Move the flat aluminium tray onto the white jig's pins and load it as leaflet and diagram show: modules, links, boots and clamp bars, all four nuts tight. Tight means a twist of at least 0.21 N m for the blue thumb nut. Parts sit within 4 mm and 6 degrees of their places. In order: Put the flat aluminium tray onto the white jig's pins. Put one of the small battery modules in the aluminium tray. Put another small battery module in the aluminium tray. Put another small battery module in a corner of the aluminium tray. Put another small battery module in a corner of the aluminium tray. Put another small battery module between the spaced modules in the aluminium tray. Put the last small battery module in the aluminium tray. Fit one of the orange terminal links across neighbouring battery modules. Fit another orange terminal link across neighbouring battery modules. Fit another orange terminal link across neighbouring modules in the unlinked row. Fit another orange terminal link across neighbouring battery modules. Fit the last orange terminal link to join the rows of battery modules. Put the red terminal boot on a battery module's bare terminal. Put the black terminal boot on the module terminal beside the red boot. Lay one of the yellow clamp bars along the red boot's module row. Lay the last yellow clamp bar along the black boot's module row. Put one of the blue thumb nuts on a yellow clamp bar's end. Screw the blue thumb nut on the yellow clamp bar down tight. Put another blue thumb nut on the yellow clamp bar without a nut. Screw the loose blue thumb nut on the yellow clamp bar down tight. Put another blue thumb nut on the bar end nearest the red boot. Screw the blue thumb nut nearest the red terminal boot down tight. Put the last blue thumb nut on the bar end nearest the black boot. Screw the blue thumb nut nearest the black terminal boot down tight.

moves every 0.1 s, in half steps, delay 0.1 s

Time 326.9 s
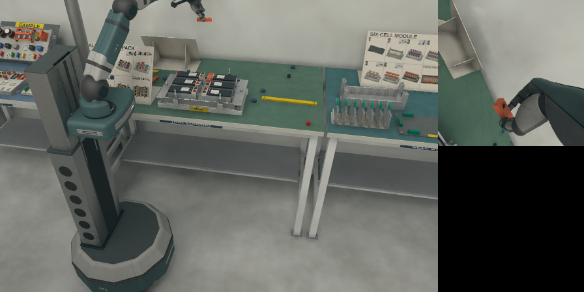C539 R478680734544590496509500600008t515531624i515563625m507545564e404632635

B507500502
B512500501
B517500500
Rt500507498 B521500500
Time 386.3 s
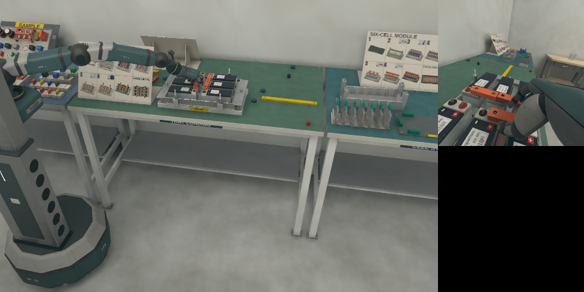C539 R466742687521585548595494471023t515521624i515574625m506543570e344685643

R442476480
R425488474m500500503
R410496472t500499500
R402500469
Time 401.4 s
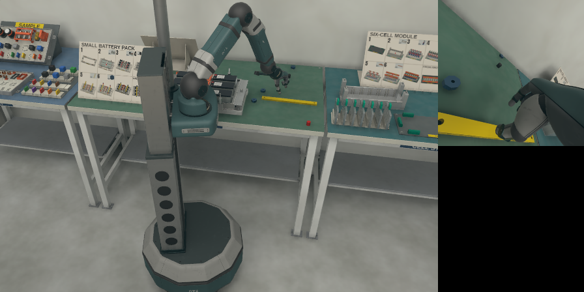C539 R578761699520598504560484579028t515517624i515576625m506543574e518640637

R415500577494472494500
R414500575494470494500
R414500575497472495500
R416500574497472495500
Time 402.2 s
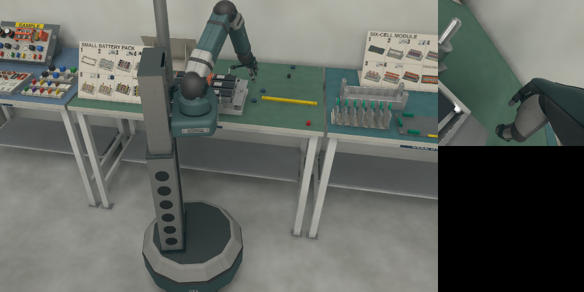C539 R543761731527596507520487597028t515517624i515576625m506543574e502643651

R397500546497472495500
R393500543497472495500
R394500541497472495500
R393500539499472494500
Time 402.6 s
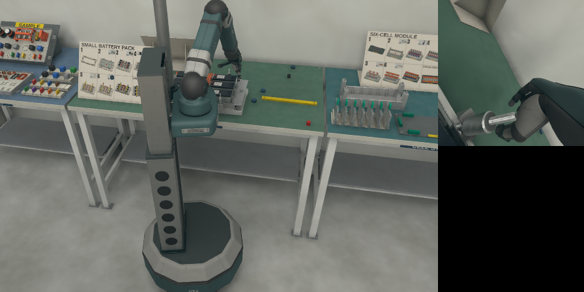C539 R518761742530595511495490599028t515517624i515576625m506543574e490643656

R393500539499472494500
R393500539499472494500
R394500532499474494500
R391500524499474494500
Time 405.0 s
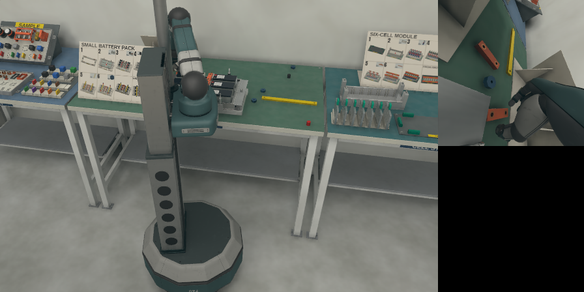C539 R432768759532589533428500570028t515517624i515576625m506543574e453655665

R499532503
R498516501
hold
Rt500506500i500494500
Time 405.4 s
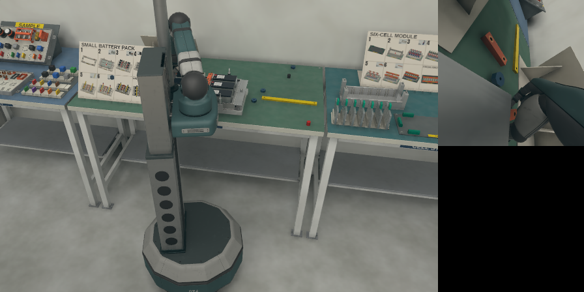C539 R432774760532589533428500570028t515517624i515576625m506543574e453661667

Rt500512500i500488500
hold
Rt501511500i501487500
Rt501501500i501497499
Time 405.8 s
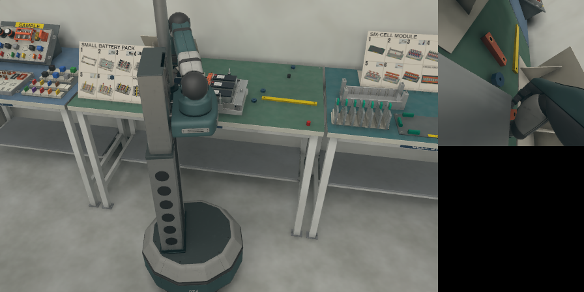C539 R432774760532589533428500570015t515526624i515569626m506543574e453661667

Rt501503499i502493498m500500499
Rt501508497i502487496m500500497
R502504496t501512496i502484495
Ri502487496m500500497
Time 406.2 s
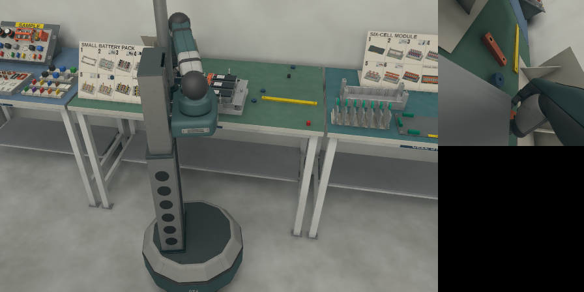C539 R432774760532589533428500570009t515530623i516564625m506544572e453661667

Rt501511497i502487496m500500497
R502502499m500500497
Rm500500497
Rt501511497i502487496m500500497
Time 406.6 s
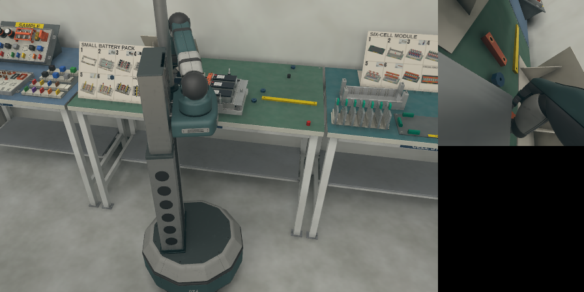C539 R432774760532589533428500570008t515530623i516563624m506544567e453661667

hold
R502494499m500500497
R502486499
R502474499t500509498i501489497m500501498
R501466497t500505499i501494499m500501498
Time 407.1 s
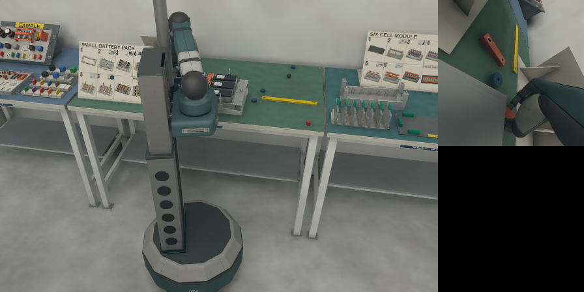C539 R432771760532589533428500570008t516530623i515563624m506544564e453659666

R500464500t500503499i501496499
R500472500
R500484500t500504499i501494499
R500494500m500500501
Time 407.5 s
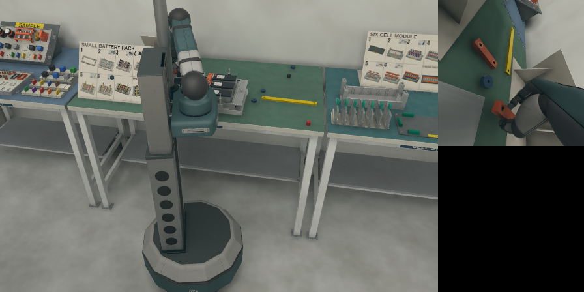C539 R432766760532589533428500570010t516529623i516563625m506545563e453655664

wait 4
R502500499
hold
R502498499
hold
hold
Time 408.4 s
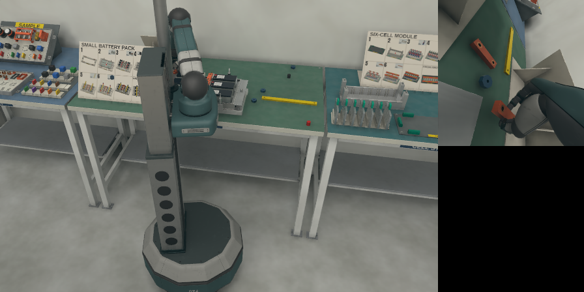C539 R432765760532589533428500570010t516529623i516563625m506545563e454655664

hold
R500474500
R500446500
R501424497
R502420499
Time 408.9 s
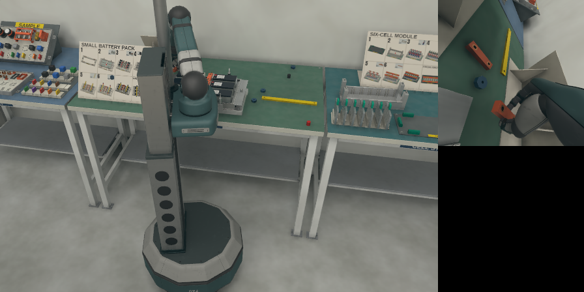C539 R432758760532589533428500570010t516529623i516563625m506545563e454649661

R500434500
R500454500
R500476500
hold
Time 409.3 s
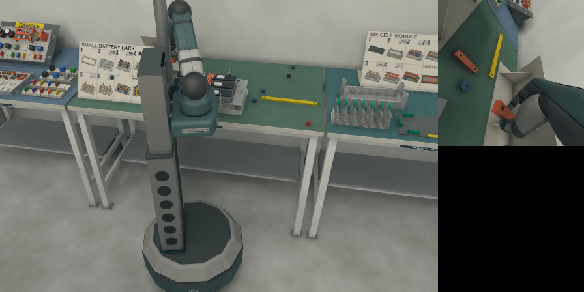C539 R432745760532589533428500570010t516529623i516563625m506545563e455643657

R501498502
hold
B501500500
B508500500
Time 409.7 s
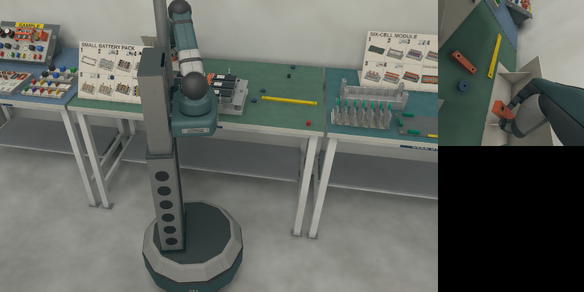C539 R432745760532589533428500570010t516529623i516563625m506545563e456643657

B521500500
B535500500
B546500500
B554500500
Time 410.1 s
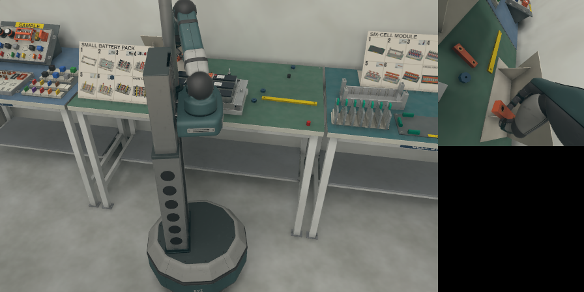C539 R440745761533589533428500570010t516529623i516563625m506545563e464643657

B559500500
B559500500
B556500500
B548500500
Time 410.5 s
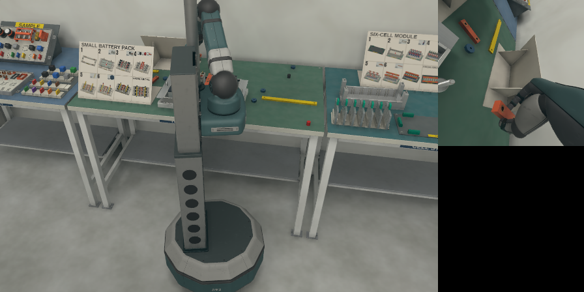C539 R466745762532589533428500570010t516529623i516563625m506545563e489643659

B537500500
B524500499
Rt501506499 B510500501
B503500509
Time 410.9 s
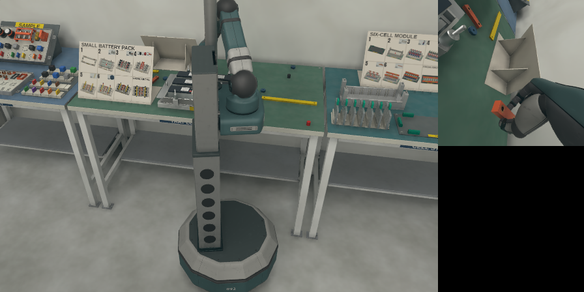C539 R483745763532589533428500570010t516529623i516563625m506545563e506643660

B502500524
R499500498 B504500541
B506500554
B508500563
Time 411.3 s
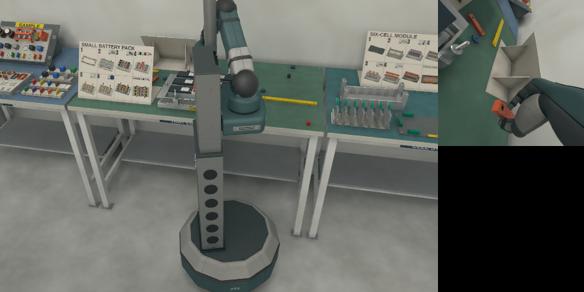C539 R469745760529589536423500563009t516530624i516563625m506545563e500643659

R499498498 B508500566
B507500564
B506500556
R500500500 B505500543
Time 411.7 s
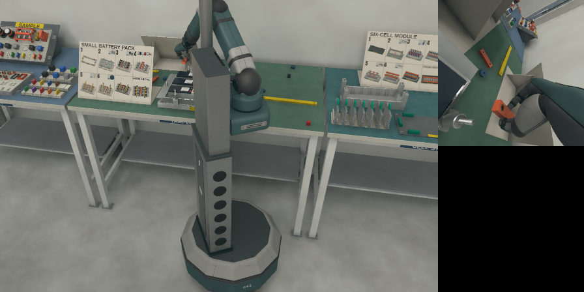C539 R444745752523589540413500549009t516530624i516563625m506545563e493643658

R502500501 B504500527
B502500511
R502500502
hold
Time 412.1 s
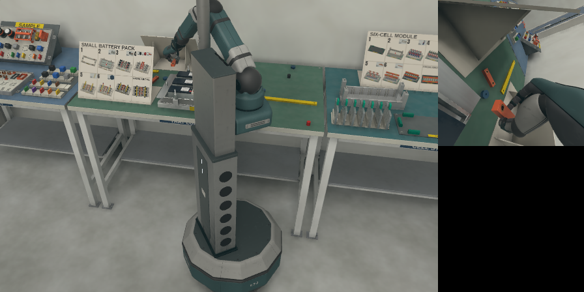C539 R432745746519589542409500541009t516530624i516563625m506545563e489643657

hold
R502494498 B500500500
R507470493
R517450483
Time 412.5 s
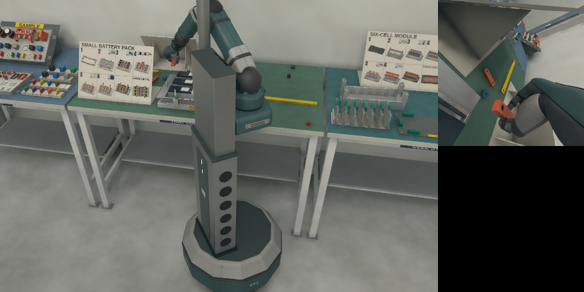C539 R432744746519589542409500541009t516530624i516563625m506545563e489643657

R541462456502502502500
R565486432502504502500t499506499i500492498
R577496421502504502500
R579500419502504502500t500508498i501491497
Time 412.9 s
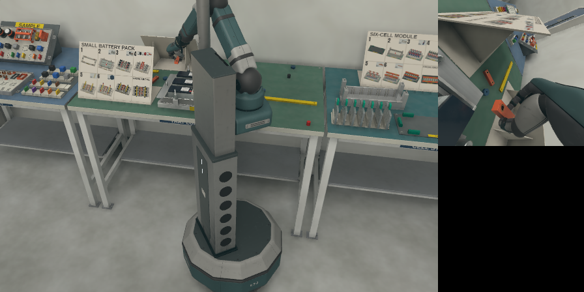C539 R442737735519588543409498542009t516530624i515563625m506545563e497630646

R579500419502506502500t500510498i502490497m500500499
R579500419500506502500t500511497i502488496
R579502421500506502500t500513497i502487496
R576504425502506502500t500514496i502486495
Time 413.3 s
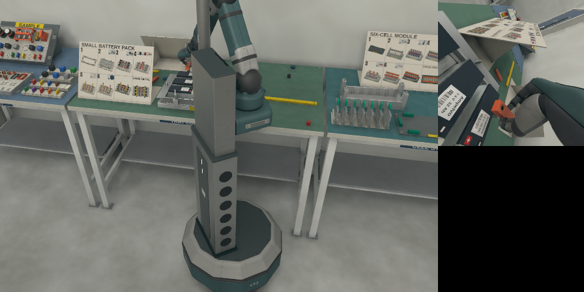C539 R457737719518588544411496545008t516530624i516562625m506545563e504622638

R557512443
R536520465500504500500i502485495
R518516487t500512497i502487497
Rt500507498i501492498
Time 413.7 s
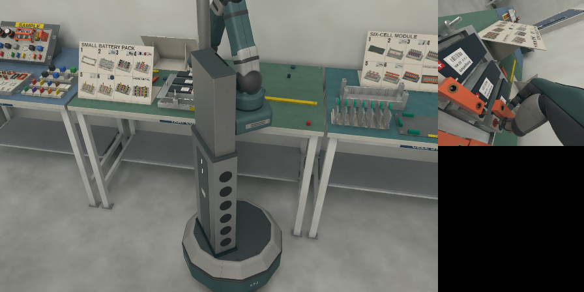C539 R469740706519587545413494548008t516530624i515562625m506545563e509618632

Rt500505499i501493499
Ri501493498m500500501
hold
hold
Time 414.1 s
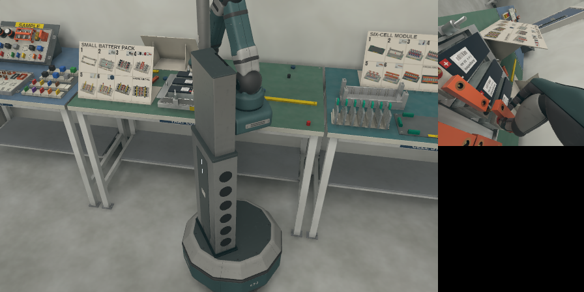C539 R469740706519587545413494548009t516530624i515563626m506544563e509619632

hold
hold
hold
R500504498502496498500
R502510498505494495500
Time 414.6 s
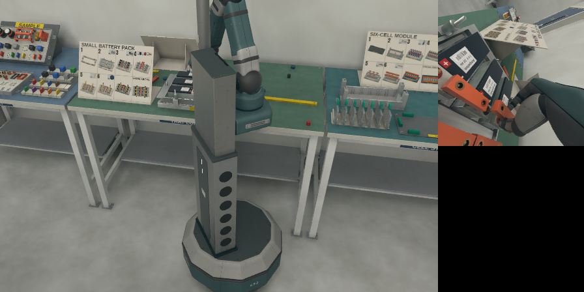C539 R469740706519587545412494548009t516529624i515562625m506544563e509619632

R502512498
R502512500
R500512500
R500512500
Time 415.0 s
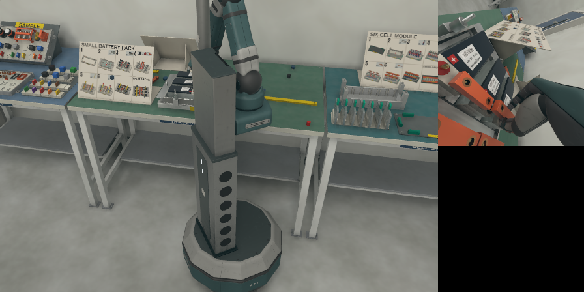C539 R470743706520586547411495546009t516529624i515562625m506544563e508620635

R500516500t499507498
R500518498
R500512500
hold
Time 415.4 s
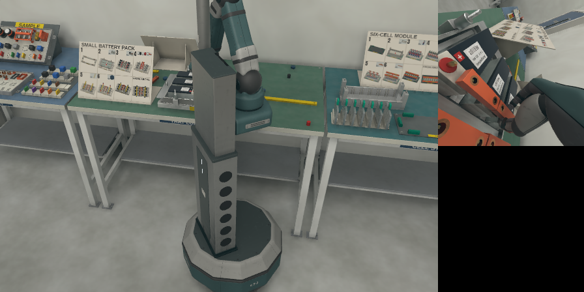C539 R470746706520586547411495546009t515530624i515563626m506544563e506621637

hold
Rt501504499i501494498
Rt500501500i500498500
Rt500499500i500501500
Rt500497500i500503500
Rt500496500i500504500
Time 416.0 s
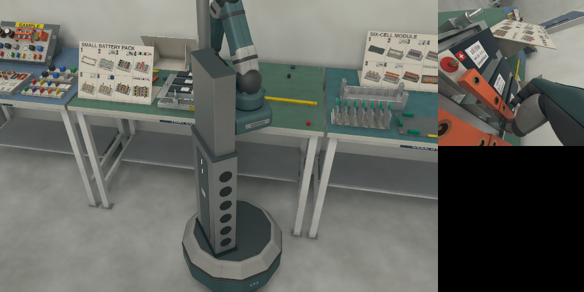C539 R470747706520586547411495546011t514528624i515565626m506545563e506622637

Ri500503500
Rt500499500i500503500m500500502
Rm500497504
R500494500i500501500m500498507
R500468500t501499501m500500507
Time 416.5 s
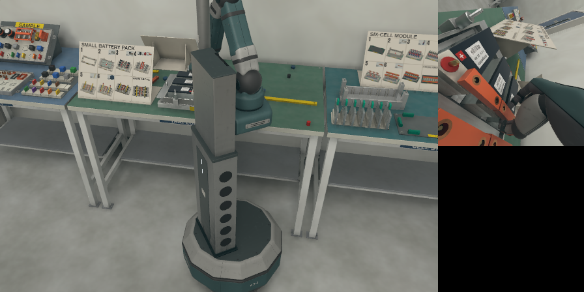C539 R470747706520586547411495546015t514526624i515569626m506543566e506621637

R497444505498502502500t501494501i500505500m500501505
R484444525492512510500t501490500i500509500m500501504
R472460550485522517500
R463478566480528522500
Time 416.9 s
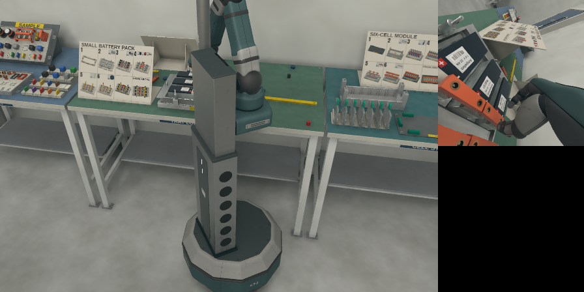C539 R468737708518588544413493549022t515521625i515573626m506543572e510618631

R461490568478532524500
R463494567480532524500
R463496567480532524500
R461498566480532524500
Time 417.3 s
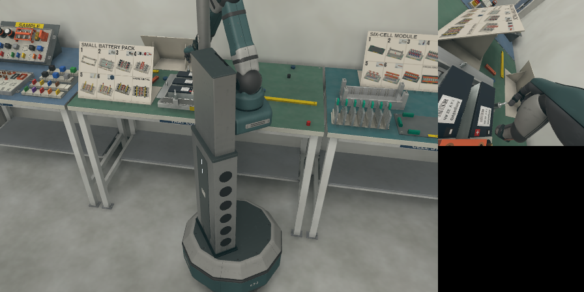C539 R459735724510597524431489571029t515516624i515578626m506543574e505623641

R459500566480532524500
R451506570482532524500
R444516571481530522500
R437530566485524517500
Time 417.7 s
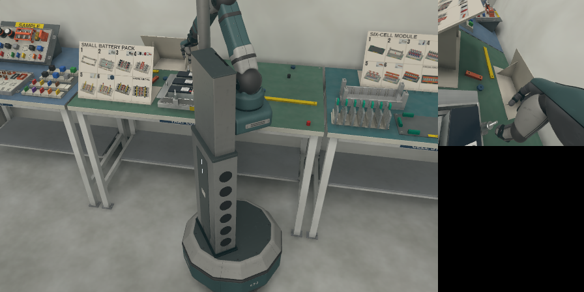C539 R450735736498600509450491586029t515516624i515578626m506543574e501630648

R433540557488516514500
R430546549492512512500
R429550545494510511500
R430552543494510509500
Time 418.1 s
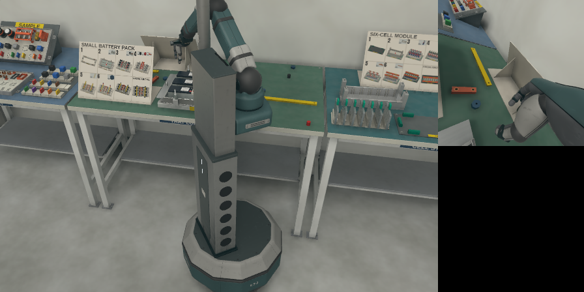C539 R433744750487599498464497593029t515516624i515578626m506543574e491649662

R431550537494508509500
R433548522497502507500
R434546508499498504500
R436542493500494502500
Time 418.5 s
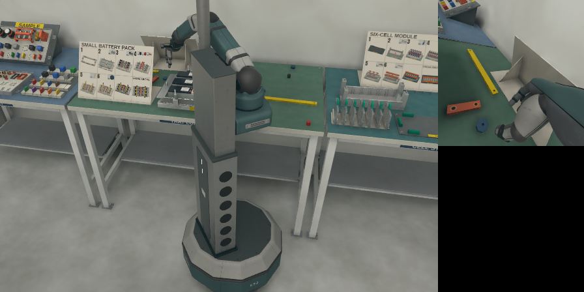C539 R418755757481598493468500595029t515516624i515578626m506543574e483666668

R441540488502492502500
R447534485502492502500
R457528487502494500500
R474516492
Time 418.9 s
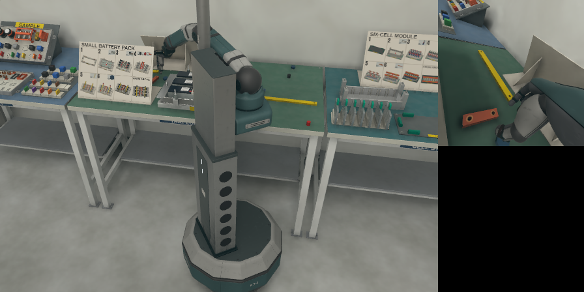C539 R407763755481598493464500593029t515516624i515578626m506543574e478674668

hold
R500498498500500502500
hold
R500500500500500500500
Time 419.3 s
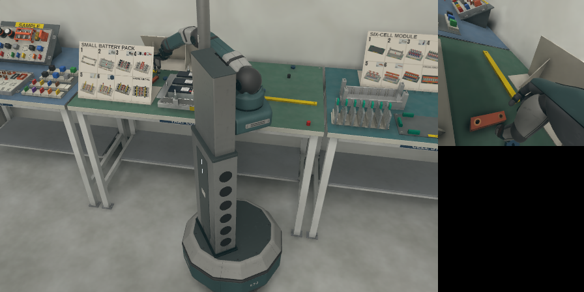C539 R404765754481598493463500593029t515516624i515578626m506543574e477677668

hold
hold
R490510492500498500500
R483522483500496500500
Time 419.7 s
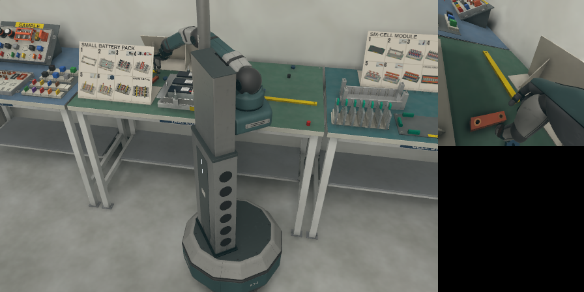C539 R404765754481598493462500593029t515516624i515578626m506543574e476678668

R483530483
R488528488500498500500
R495528493500498500500
R497526496
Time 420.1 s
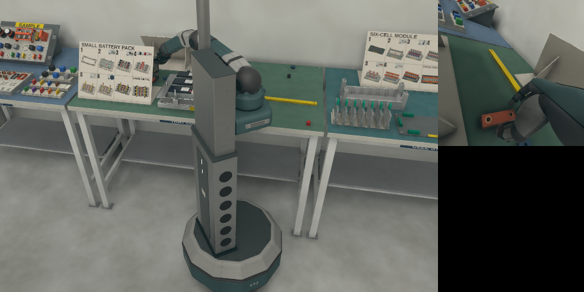C539 R401770751481598492461500592029t515516624i515578626m506543574e475681668

R500516500
hold
hold
Rt499506501i499494500
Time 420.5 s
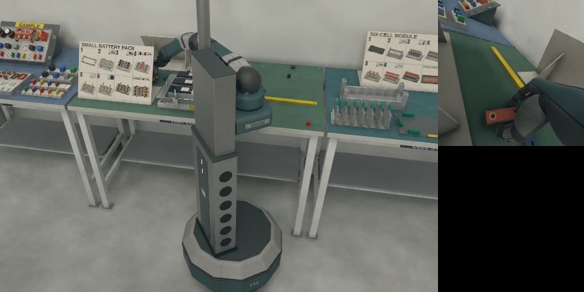C539 R400774750481598492460500592029t516516624i515577626m506543574e474684668

Rt500512500i500488500
Rt499512500i500487500
Rt499513500i500488500
Ri500498499
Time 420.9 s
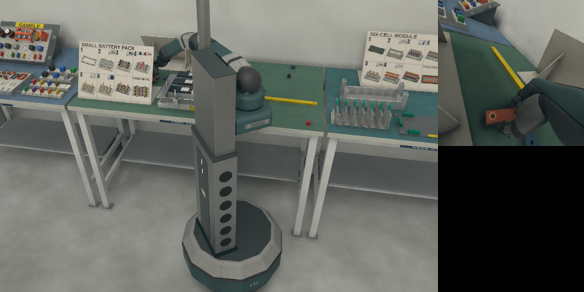C539 R400774750482598492460500592018t516522625i515567626m506543574e474684668

Rt500507498i501495498
Rt501513496i502491497m500500497
Rt501516495i502486496
Rt501514496m500500497
